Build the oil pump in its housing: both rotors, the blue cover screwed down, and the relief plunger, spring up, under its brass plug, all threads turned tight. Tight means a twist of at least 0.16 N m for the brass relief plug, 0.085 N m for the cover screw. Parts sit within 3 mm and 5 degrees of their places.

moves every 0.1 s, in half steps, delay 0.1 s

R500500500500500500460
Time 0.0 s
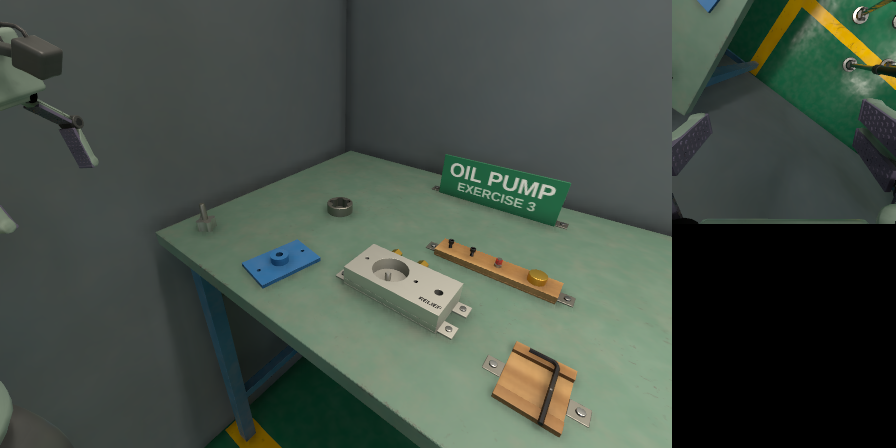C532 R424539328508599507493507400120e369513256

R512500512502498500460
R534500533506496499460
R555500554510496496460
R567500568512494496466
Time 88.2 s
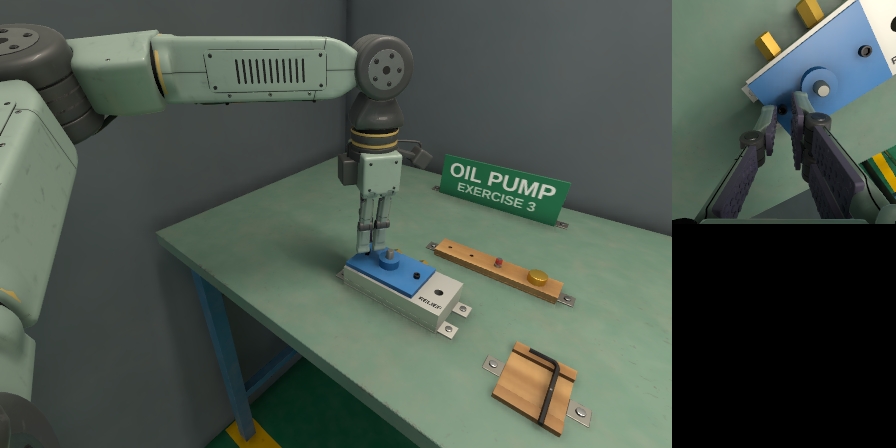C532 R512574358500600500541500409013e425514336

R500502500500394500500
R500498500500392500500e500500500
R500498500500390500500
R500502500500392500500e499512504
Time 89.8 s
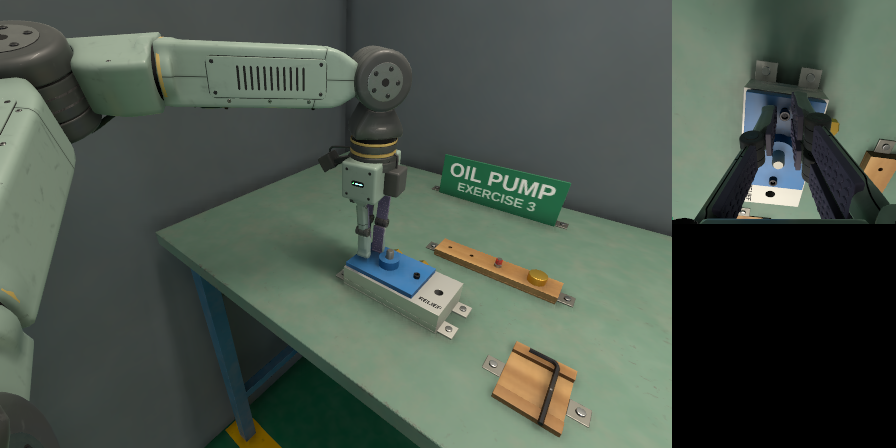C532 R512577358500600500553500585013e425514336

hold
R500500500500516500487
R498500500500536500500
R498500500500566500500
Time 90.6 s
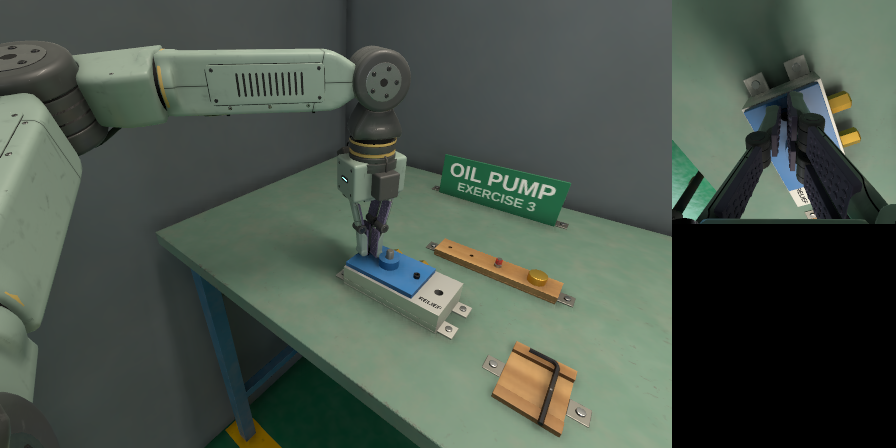C532 R512577358500600500597500526005e424521338

R500500502500610500500
R500500502500608500500
R500500502500610500500
R500500502500608500500
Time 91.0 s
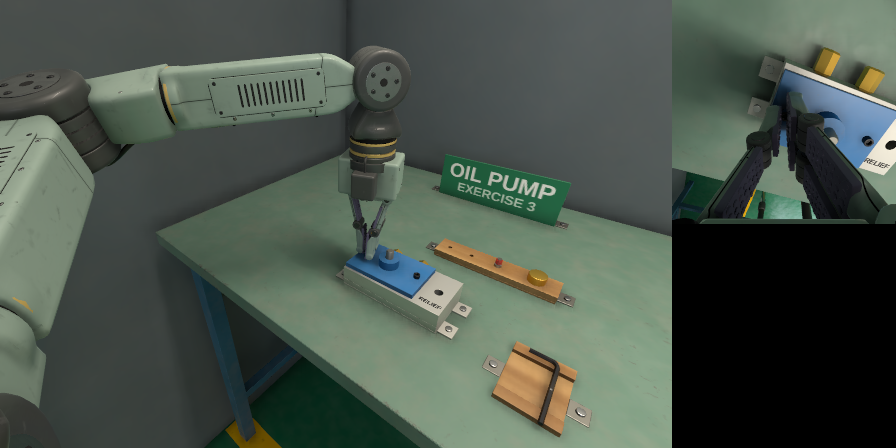C532 R512577359500600500585500447004e424526339

R502500502500608500500
R502500502500610500500
R502500502500608500500e503526506
R502500502500608500500e502506502
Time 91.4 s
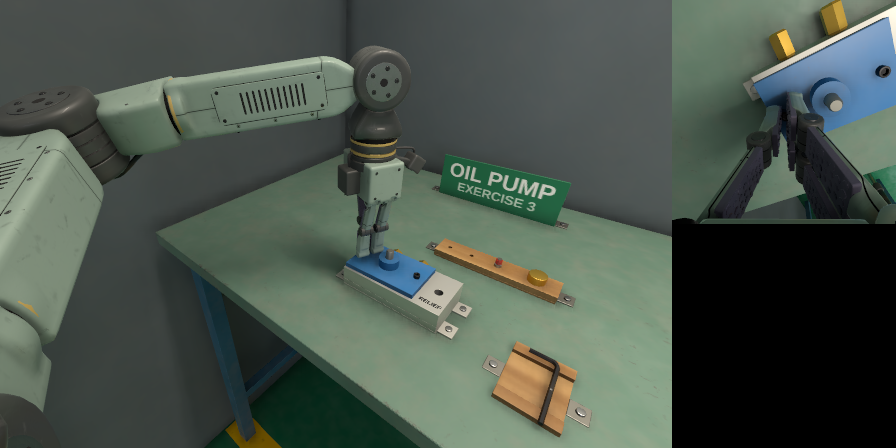C532 R512577359500600500521500402004e425531340

R502500500500608500500e500488498
R502500500500606500500
R502500500500610500500
R502500500500610500500e502508502
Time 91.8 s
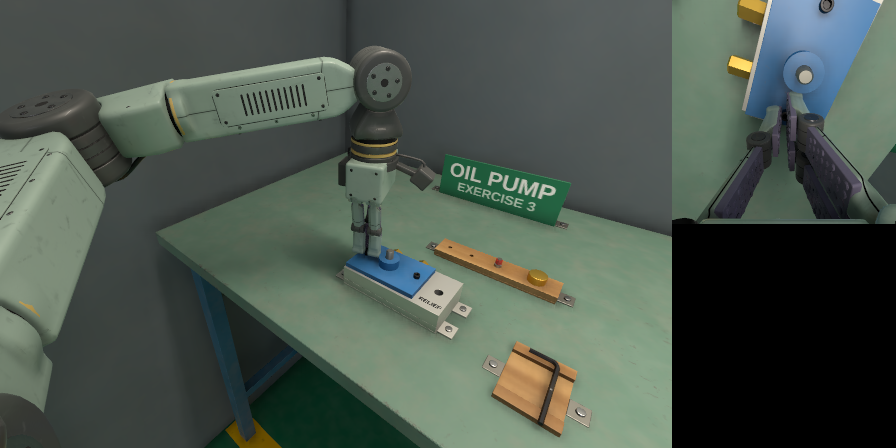C532 R513577359500600500443500418004e425531341

R502500500500608500500e502486498
R502500500500606500500
R500500500500608500500
R500500500500610500500
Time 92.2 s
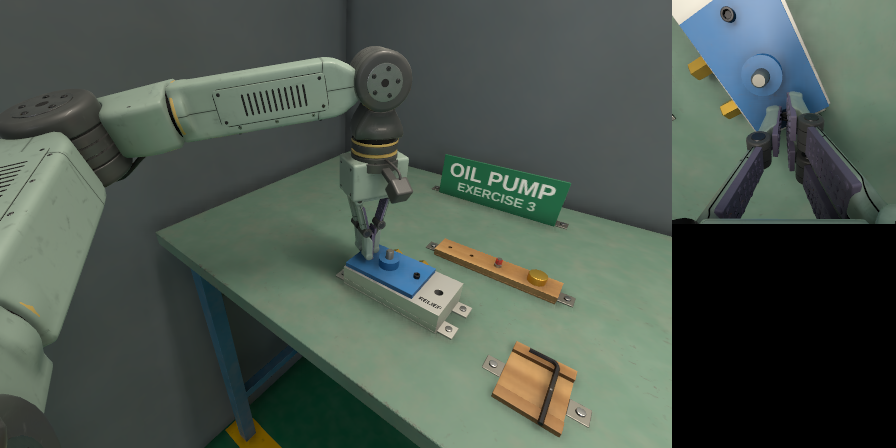C532 R513577359500600500400500493004e425531341

R500500498500610500500e498494498
R500500500500608500500e497482496
R500500500500606500500
R500500500500602500500
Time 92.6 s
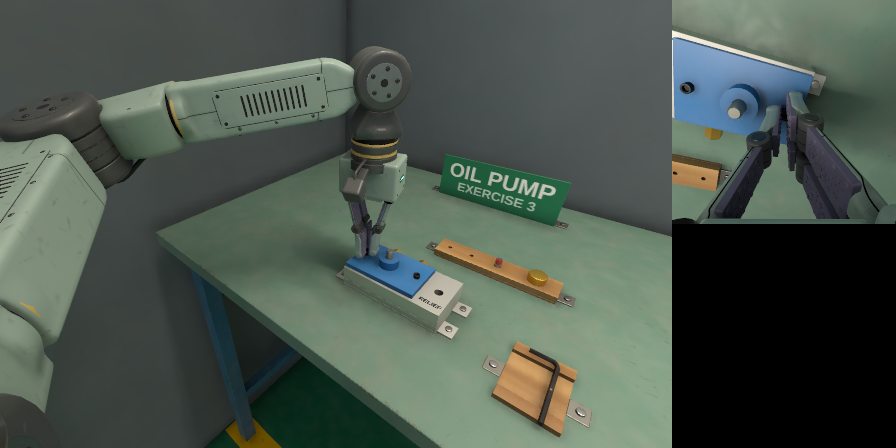C532 R513577358500600500420500560004e425530340

R500500500500584500510
R500500500500550500507
hold
R500502500500502500500
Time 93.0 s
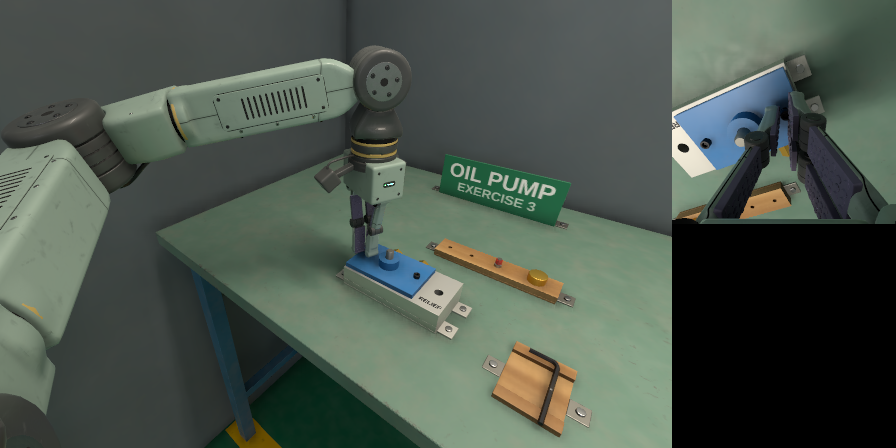C532 R513577358500600500459500591013e425532341

hold
hold
R500486500500488500500
R500476500500470500500
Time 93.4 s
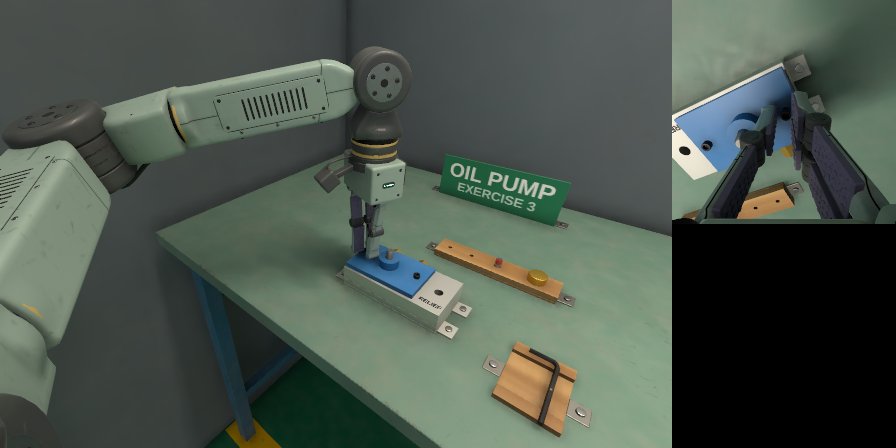C532 R513576358500600500456500590013e425532341

R500480500500436500500
R500492500500408500500
R500500500500394500500
R498500500500390500500
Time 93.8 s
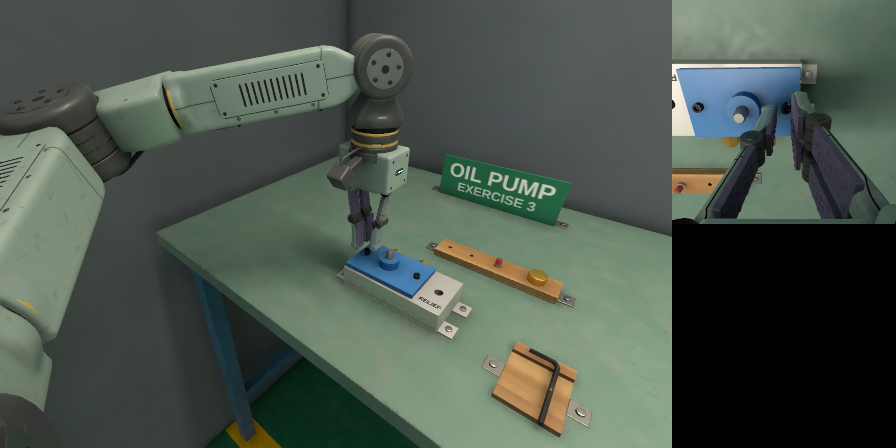C532 R513574358500600500412500548013e425527340

R500500500500392500500
R500500500500392500500
R500500500500394500500
R500500500500392500500
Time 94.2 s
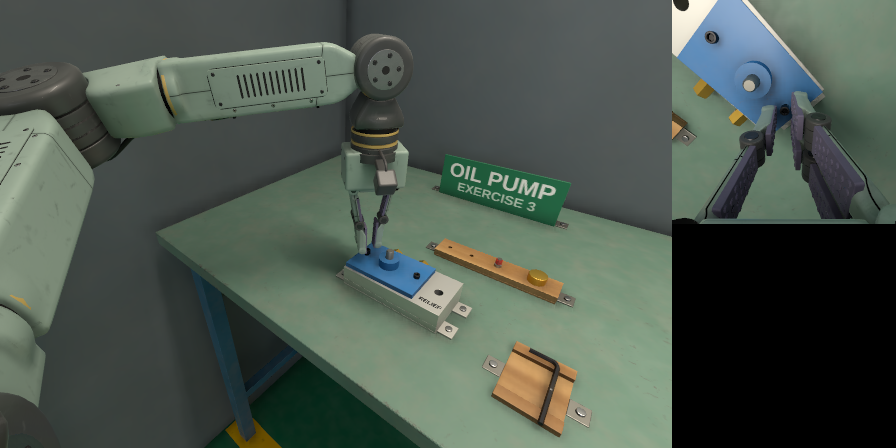C532 R512574358500600500405500470013e425522338

R500500500500392500500
R498500500500392500500
R500498500500392500500
R500500500500392500500e499484494
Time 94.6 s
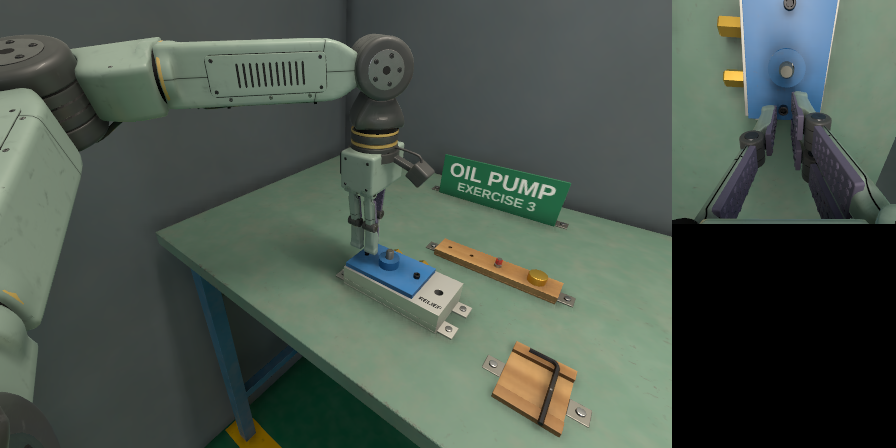C532 R512574358500600500455500411013e425515336

R500500500500390500500e498498498
R498500500500392500500
R500500500500392500500e498502500
R500500500500390500500e498504500
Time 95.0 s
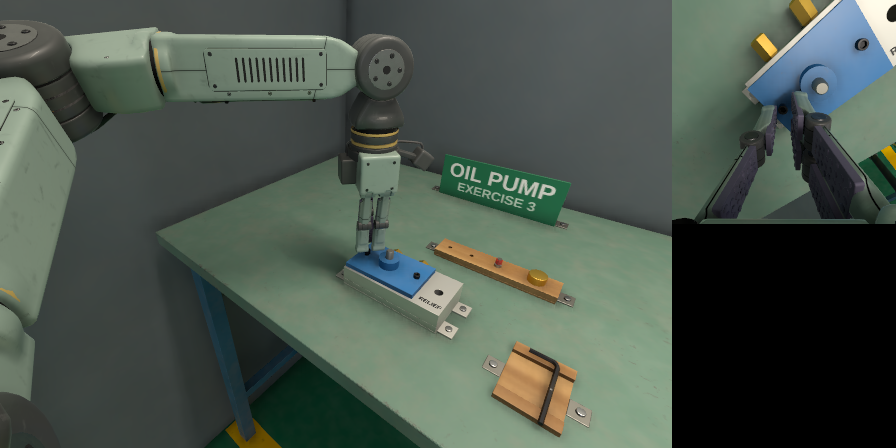C532 R512574358500600500535500406013e425514336

R500500500500394500500e498508502
R498498502500390500500e498502500
R500500500500390500500e500494498
R500500500500390500500e500504502
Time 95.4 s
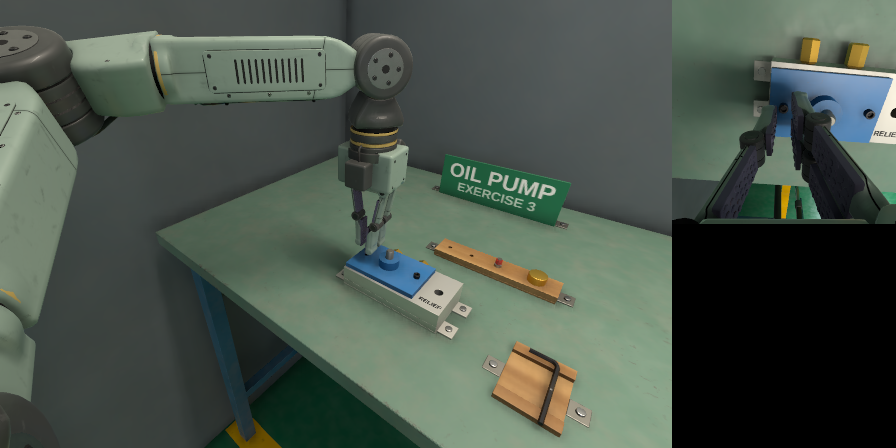C532 R512574358500600500592500461013e425515336

R500500500500394500500e500502500
R500502500500392500500e502494498
R500500500500392502500e500504502
R500500500500392500500
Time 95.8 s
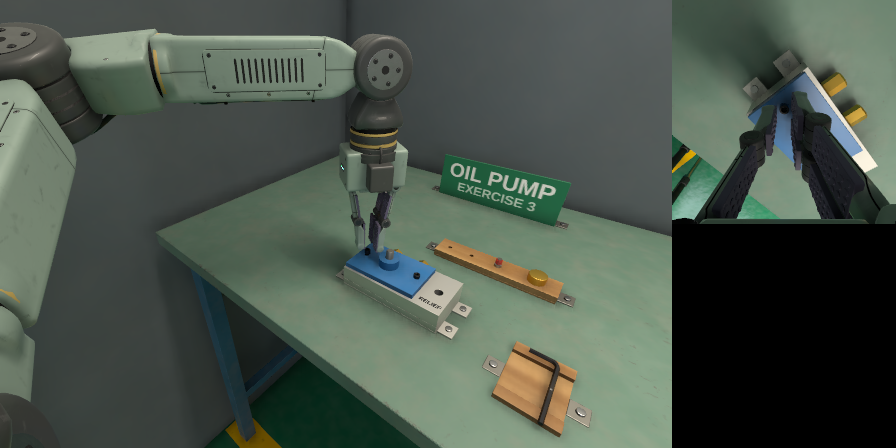C532 R512574358500600500592500539013e425515336

R500500500500410500500e499492496
R498500500500428500500e499512504
R500510500500448500500
R500518500500468500500
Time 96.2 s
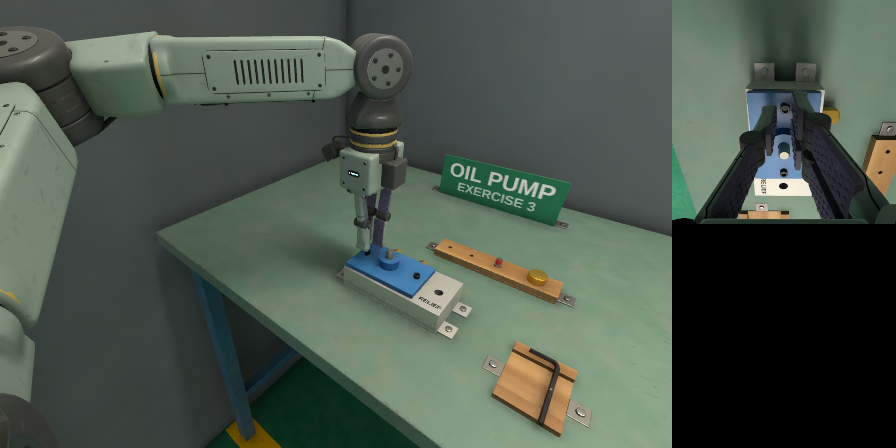C532 R512575358500600500558500582013e424516336

R500516498500482500500e500508502
R500512500500490500500
hold
R500502500500498500500
